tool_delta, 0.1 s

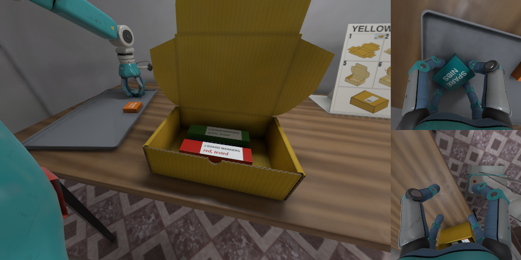R 363 97 40, 0 100 -1, -99 0 -11, 79, tips 0 -46 123, 46 0 123, 0 46 123, -46 0 123. L -277 224 603, 0 100 -1, 84 0 -54, 54, tips 0 33 123, 35 0 123, 0 -35 122, -23 0 122. Base. Head 40 36. Camera 1021, 0 59 81, 100 0 0

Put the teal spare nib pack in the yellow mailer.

R500500500500500500501t500500500i501500500m500500500r500500500 L500500491500500500485t500488496i481500494m500518495r517500493 B500500500 E500500
